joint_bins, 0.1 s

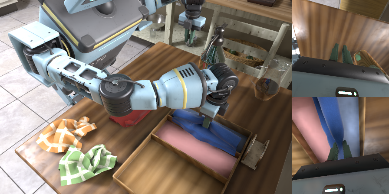R joints 124 1 -84 54 85 -95 -129, 627 -7 824, 0 -1 -100, -2 100 -1, 17. L joints 139 81 -85 138 -74 102 -31, 342 336 899, 0 1 -100, 100 0 0, 14. Torso joints 280. Base. Camera 751 -529 1446, -43 56 -71, 79 61 0

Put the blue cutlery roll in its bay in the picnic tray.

126 126 127 125 127 130 128 33 128 128 128 128 128 128 128 32 128 128 128 128
